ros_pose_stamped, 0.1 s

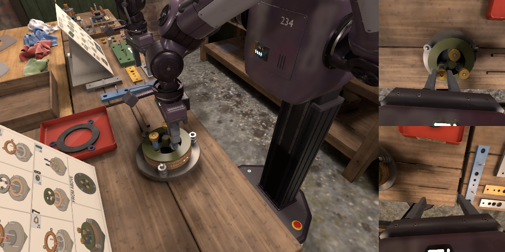R 408 -307 172, 0 1 -100, 18 -98 -1, 80. L 436 11 126, 0 0 -100, -9 -100 0, 25. Base. Camera 574 424 537, -30 -68 -66, -90 44 -5
right_pose: {position: {x: 0.4078, y: -0.3071, z: 0.1723}, orientation: {x: -0.996, y: -0.090, z: 0.000, w: 0.003}}
right_gripper: {position: 0.0802}
left_pose: {position: {x: 0.4364, y: 0.0107, z: 0.1255}, orientation: {x: 0.999, y: -0.043, z: 0.000, w: 0.000}}
left_gripper: {position: 0.0252}
base: {forward: 0.0000, left: 0.0000, turn_left: 0.000}

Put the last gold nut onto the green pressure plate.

right_pose: {position: {x: 0.4080, y: -0.3070, z: 0.1723}, orientation: {x: -0.996, y: -0.090, z: 0.000, w: 0.003}}
left_pose: {position: {x: 0.4367, y: 0.0104, z: 0.1230}, orientation: {x: 0.961, y: -0.275, z: -0.001, w: 0.000}}
left_gripper: {position: 0.0004}
